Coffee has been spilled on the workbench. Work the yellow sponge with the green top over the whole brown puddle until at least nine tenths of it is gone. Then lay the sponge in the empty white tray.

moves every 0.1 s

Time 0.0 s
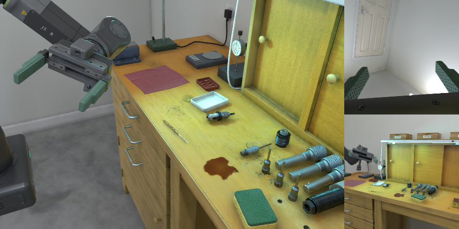C534 R449566367471507404592531475110e399501421

R499500500
R500500500
R502500501500500497500
R505501501500500494500
R509503501500501490500
R512505501500501487500
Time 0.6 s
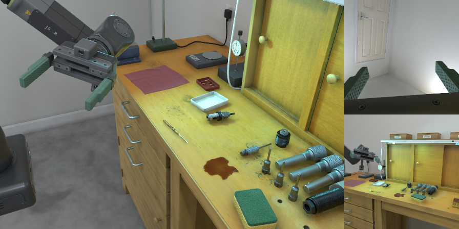C534 R452567367472510405594520474110e400501421

R516507502500502483500
R520508503499502479500
R524509503499503475500
R527510503500504472500
R530511504500505469500
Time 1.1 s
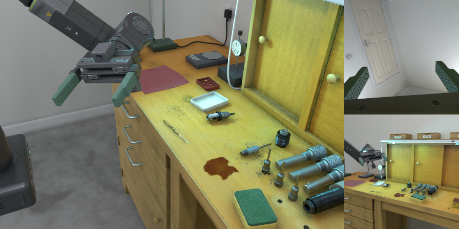C534 R465572368473521406592478468110e408504422

R533513505500506467500
R536514506500507465500
R538515506500509462500
R540515507501510461500
R541515508501511460500
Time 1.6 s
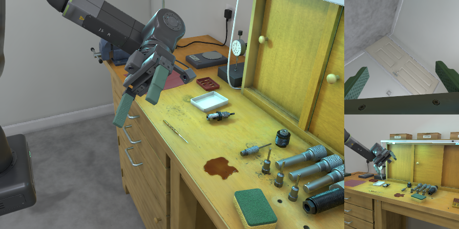C534 R485580371478538410553427456110e420509423

R542516508502513459500
R542516509503514459500
R543516510503515459500
R543515511504517460500
R542515510505517461500
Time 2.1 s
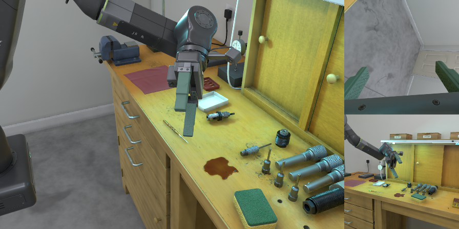C534 R509589376488555418477418448110e432516425

R540514510505517463500
R538513511505518465500
R537512511506518467500
R535511510506517469500
R532510509507516471500
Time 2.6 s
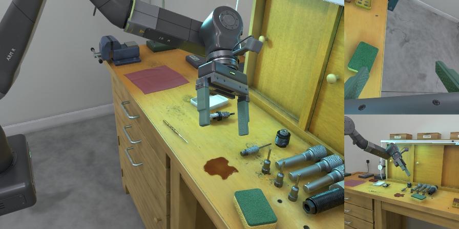C534 R529596381500567425420455460110e443525426

R529509509507515474500
R525507509506514477500
R522506508506512481500
R518504507505510484500
R514503505504508487500
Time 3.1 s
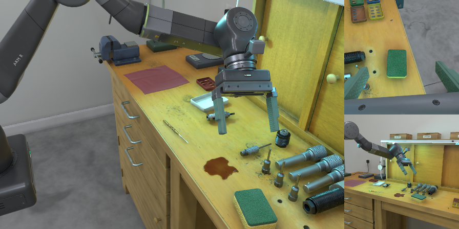C534 R542600385509573432403491478110e449531427

R510502504503506490500
R506501503502504493500
hold
R500499501
R499499500500500500500
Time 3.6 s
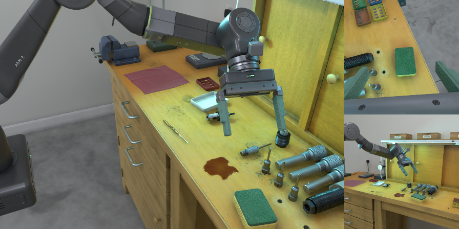C534 R545601386512573433401500483110e450532427

hold
hold
hold
hold
R497498501
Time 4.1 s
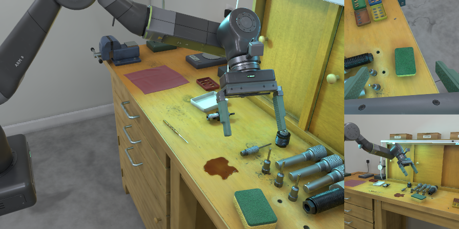C534 R545601386511573433401500483110e450532427

R497497501
hold
hold
hold
R499501500
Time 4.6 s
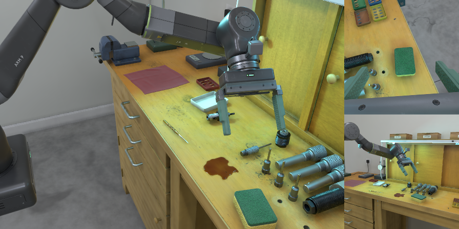C534 R544600386511573433401500483110e450532427

R499505500e501507500
R498513500e500515500
R498520501e500521500
R499524501e501523500
R499524500e502523500
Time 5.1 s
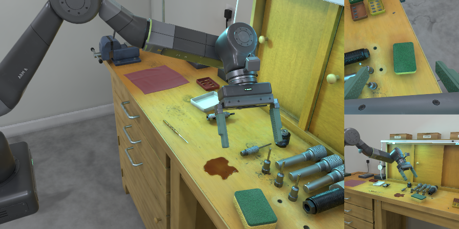C534 R544610386511573433401500483110e450539427

R499523500e501522500
R498519500e500521500
R498519501e500521500
R499520501e501522500
R499520500e501522500
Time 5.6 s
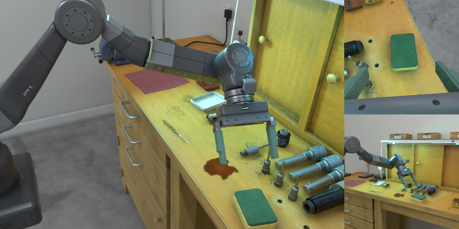C534 R544622386511573433401500483110e450551427

R499519500e500521500
R498518500e500521500
R499515501e499521500
R499508501e499515500
hold
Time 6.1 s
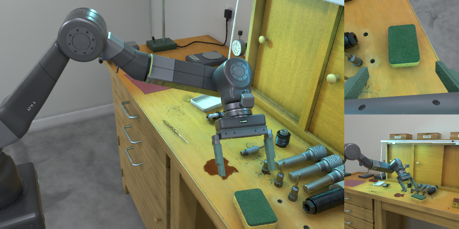C534 R544629386511573433401500483110e450561427

hold
hold
hold
R499500500
R499501496500500500495
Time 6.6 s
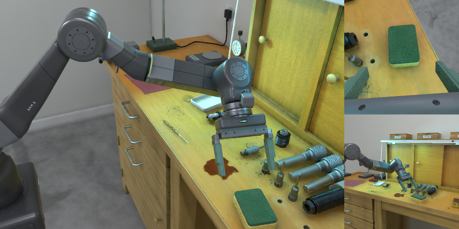C534 R544629386511573433401500483110e450561427

R499503489
R500507481500500500484
R501510474
R501513471500499500495
R501514474
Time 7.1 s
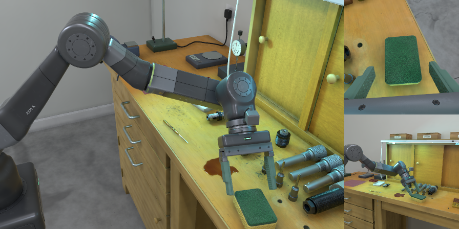C534 R545635374512574433402499482089e452562422

R501514480500500499497
R501512485
R501508489
R500504494500500500500
R500502497
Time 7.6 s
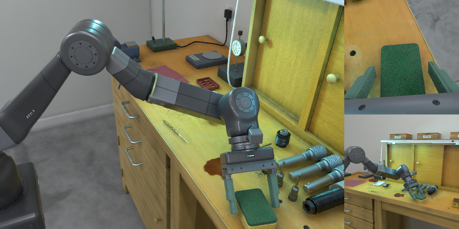C534 R546640368512574433402500482086e454565418

hold
hold
R498499501500500500463
hold
hold
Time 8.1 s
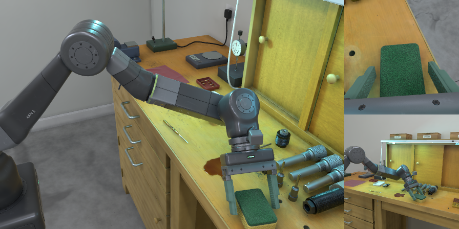C534 R546640368512574433402500482080e454565418

hold
hold
hold
hold
hold
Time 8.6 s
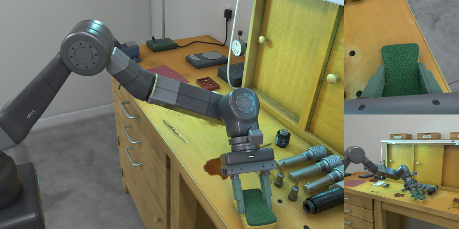C534 R546640368512574433402500482050e454565418

R499490501
R497481503500499500500
R494477507500495500500
R492480511500491500500
R493487511500487500500
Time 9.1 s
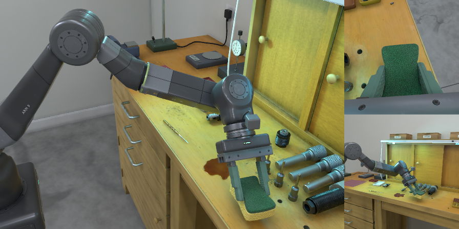C534 R544632371518574435404500473050e449559419

R496493509500484500500
R497497508500483500500
R496497510500482499500
R494498512500482499500
R493499512500482500500
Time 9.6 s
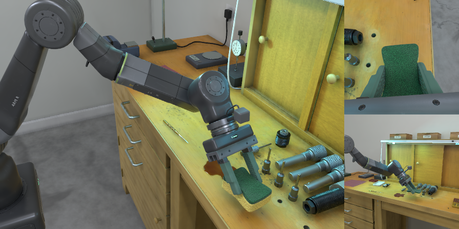C534 R542631376538573444417500444050e439550419

R493500512500482500500
R493499513500482500500
R492499514500483500500
R492499514500483500500
R492499513501482500500
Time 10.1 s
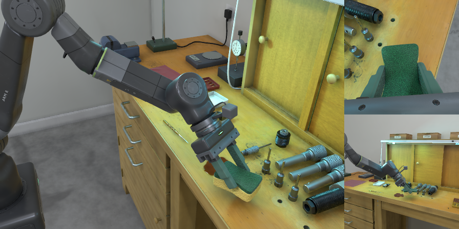C534 R539631383554573459439500420050e430543418

R492499513501482500500
R493500513500483500500
R493500512500485500500
R494500510500488500500
R495498507500492499500
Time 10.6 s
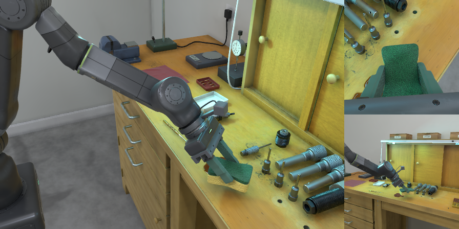C534 R536631389563573475463500407050e423540417

R497499504500496500500
hold
hold
hold
R501506505
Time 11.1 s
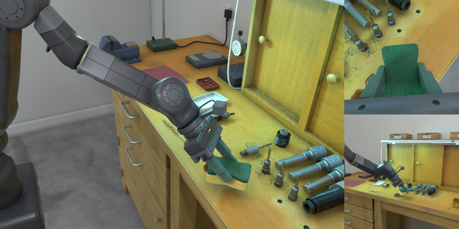C534 R536631389563574476465500406050e423539417

R502514510
R503520514
R502520516
R498515520
R493507523
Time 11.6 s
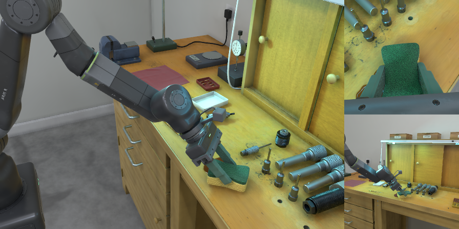C534 R537640398563574476465500406050e428542419

R488503525
R487501526
R487501527
R486501527
R486500527
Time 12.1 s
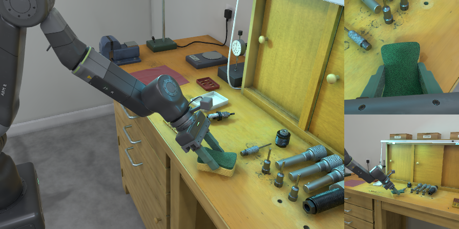C534 R531641411563573476465500406050e424540424

R487499527
R489493526
R492486526
R495476527
R498471529501499500500
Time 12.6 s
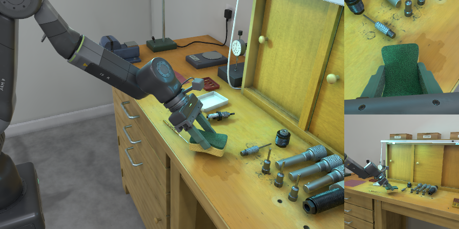C534 R528633426563574476465500406050e418538429

R499476529500494500500
R500485529500488500500
R500491531500485500500
R500493535500483500500
R500494537500482500500
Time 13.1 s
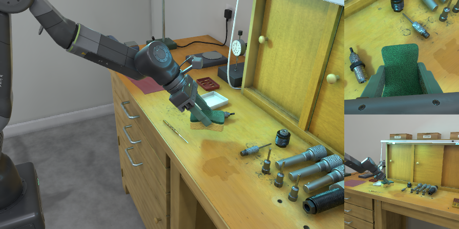C534 R528627443567574492488500401050e413536433

R500495537500482500500
R500495535501483500500
R499495533501484500500
R499496525500487500500
R499497517500491500500
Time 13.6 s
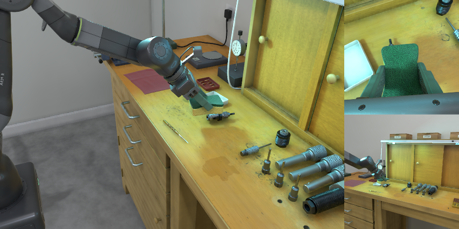C534 R529625459567574511516500401050e412536435

R499498508
hold
R499499500
hold
hold
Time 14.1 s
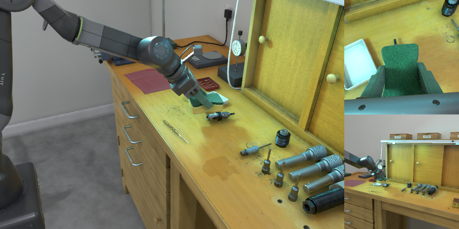C534 R529625461566574512518500402050e412536436

hold
R499500499
R499500498
hold
hold
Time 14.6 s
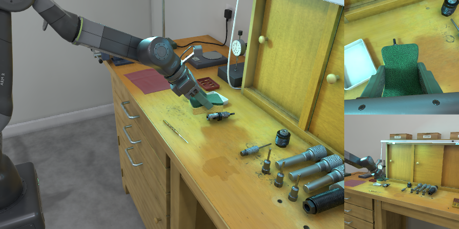C534 R529625460566574512518500402050e412536436

hold
R501500507500497499500
R502500516500493499500
R504502527500489500500
R506503536500486500500
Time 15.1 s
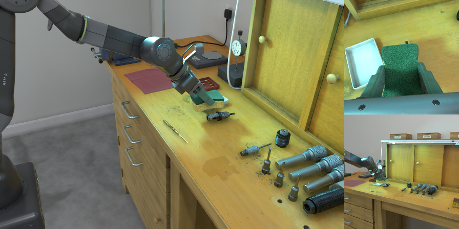C534 R530626469565574520529500404050e414537438

R507503541500484500500
R507503542500484500500
R506503540500484500500
R505504535500485500500
R503505524500489500500
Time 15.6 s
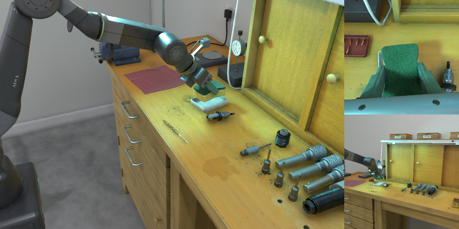C534 R534629489557574537554500416050e421542444

R502509515500494500500
R500514508
R500517504501499500500
R499517501
R500515499500500500525
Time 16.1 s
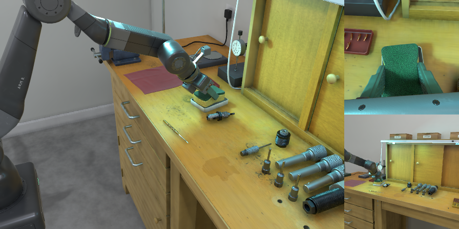C534 R535637492555574539557500418050e425545447

R499509499
R499503499
hold
hold
hold
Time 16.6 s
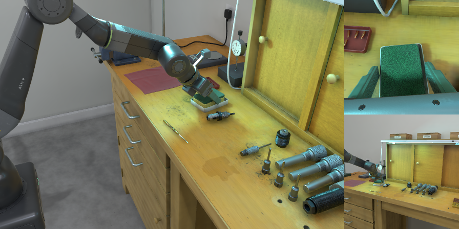C534 R535638492555574539557500418075e426546447

hold
hold
R496492498
R491484494
R484474489
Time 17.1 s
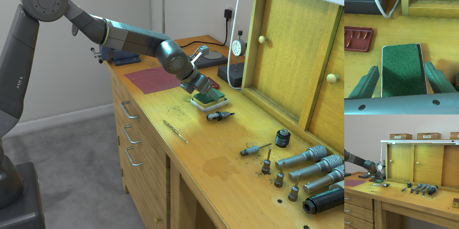C534 R533634491555574539557500418075e424544446

R479469485
R476468483
R476471483
R480478486
R486484490
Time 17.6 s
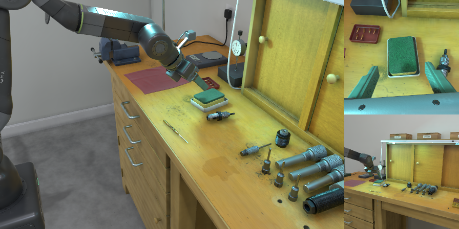C534 R521620483555574539557500418075e410535438

R493492495
hold
hold
hold
hold
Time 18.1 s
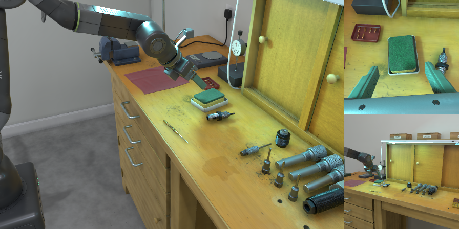C534 R521619482555574539557500418075e408534437

hold
hold
hold
hold
hold
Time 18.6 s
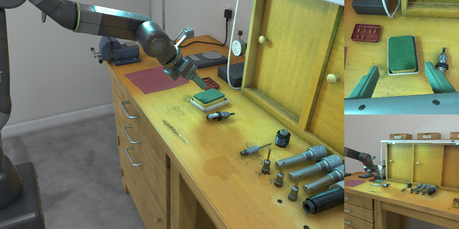C534 R521619482555574539557500418075e408534437

hold
hold
hold
hold
hold
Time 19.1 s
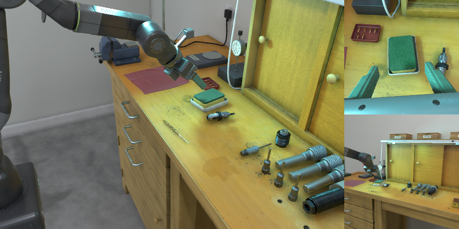C534 R521619482555574539557500418075e408534437

done
